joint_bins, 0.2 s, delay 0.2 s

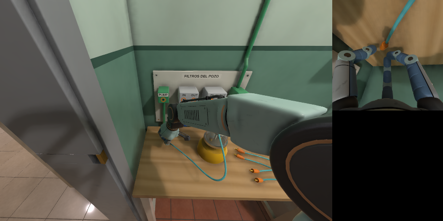R joints -23 10 99 1 37 -108, 525 233 48, 29 23 -93, -62 78 0, 18, tips 0 -35 147, 5 3 144, -9 4 147. Torso joints 21. Base. Camera 112 213 523, 82 3 -57, 4 -100 0

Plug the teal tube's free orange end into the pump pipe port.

128 130 130 129 124 127 31 128 128 128 128 128 128 128 128 128 128 128 128 128
